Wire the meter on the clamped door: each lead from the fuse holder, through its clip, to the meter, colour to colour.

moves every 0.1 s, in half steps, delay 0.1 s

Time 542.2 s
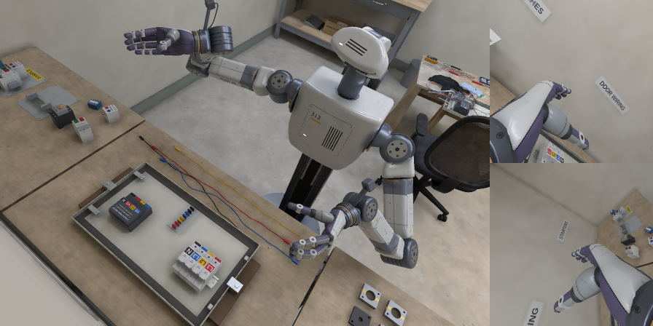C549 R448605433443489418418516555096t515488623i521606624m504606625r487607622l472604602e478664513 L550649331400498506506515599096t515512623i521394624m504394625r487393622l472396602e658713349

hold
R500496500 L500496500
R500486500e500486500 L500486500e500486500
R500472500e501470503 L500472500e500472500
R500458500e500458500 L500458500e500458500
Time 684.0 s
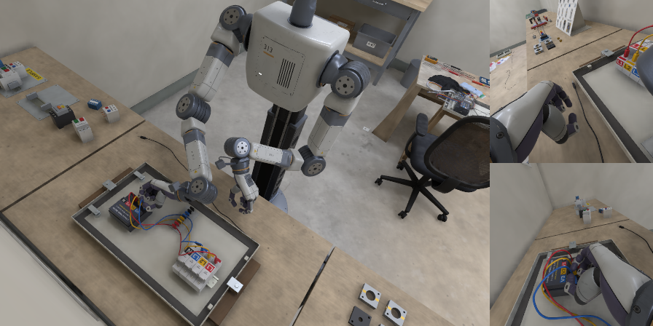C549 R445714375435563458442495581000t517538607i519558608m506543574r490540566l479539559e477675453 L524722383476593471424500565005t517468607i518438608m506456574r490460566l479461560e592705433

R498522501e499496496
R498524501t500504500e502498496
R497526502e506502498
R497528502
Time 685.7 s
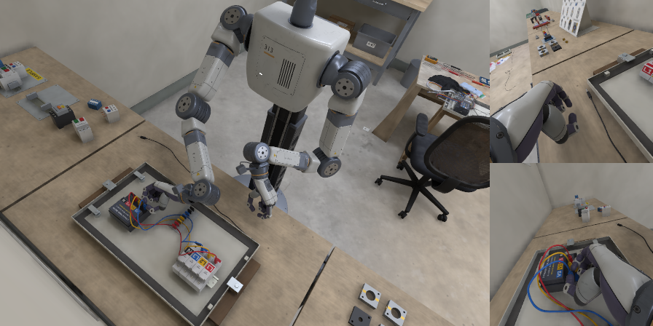C549 R450716378435564458441493580006t518532607i518561608m506544574r490540566l479539559e477675454 L540722379475593471424500565005t517468607i518438608m506456574r490460566l479461560e607705434

R531484564521480502500t500500499e495566575
R520474582534468505500t500501499e503586606 L500500503
R507468599541462510500e501584625 L500502503
R495460617551454513500e476562638 L487504499
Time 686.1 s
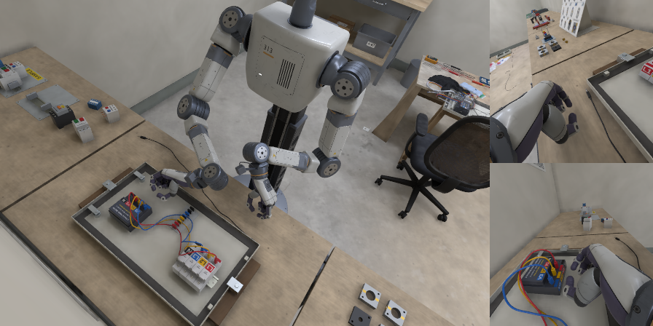C549 R454711394442571460426475562005t518532606i518561608m506544574r490540566l479539559e476690472 L540722380476593471424500565005t517468607i518438608m506456574r490460566l479461560e607705434

R492458632561442513500e448538653 L470510492
R482468636568436512500e444520666 L447518489
R473484633571434513500e456508675 L431524486
R457506622572434515500e463488677 L425526485
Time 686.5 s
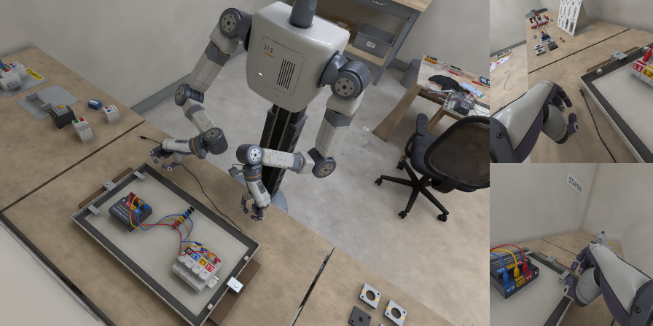C549 R451706418451582470413453516005t518532606i518561608m506544574r490540566l479539559e467695504 L531726378476593471424500565005t517468607i518438608m506456574r490460566l479461560e599705432

R446524613572432515500e436452672 L427528484
R437536604572432515500e410410656 L441530486
R434542604572432515500e399374640 L456534487
R433544602571434513500e411354619 L476532490
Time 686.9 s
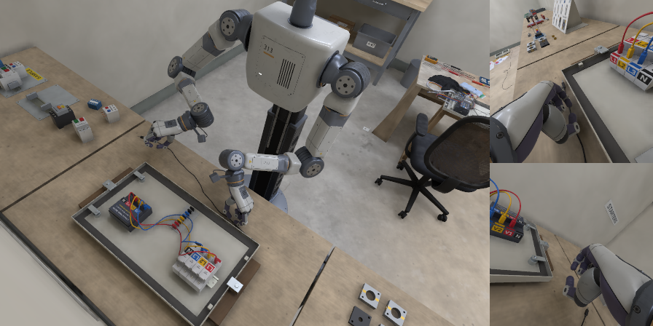C549 R438714443451587493429455445005t518532606i518561608m506544574r490540566l479539559e452680535 L518732375476593471424500565005t517468607i518438608m506456574r490460566l479461560e588704431

R436544606573434512500e423340602 L487530492
R439542603571434510500 L498522494
R443542598567438511500 L502512499
R451534579553450509500 L511504505
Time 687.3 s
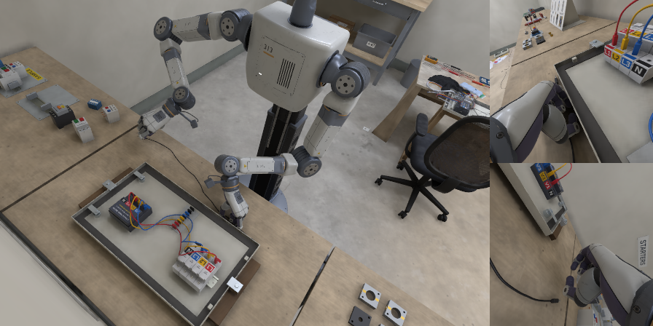C549 R426722464443582511465488407005t518532606i518561608m506544574r490540566l479539559e439650552 L517736374476593471424500565005t517468607i518438608m506456574r490460566l479461560e587704431

R465524557538464505500 L520500510
R481512531521480502500 L532500517
R493504510508492501500 L542500521e543506511
R500500500 L548500522e547506510
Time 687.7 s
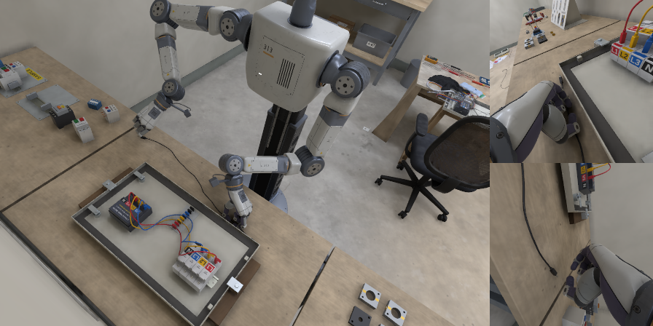C549 R422724470440579514477500403005t518532606i518561608m506544574r490540566l479539559e438641555 L522736377476593471424500565005t517468607i518438608m506456574r490460566l479461560e593705433

L553500516e551504510
L552500504e550502508
L557500491e553500501
L555500485e550498498
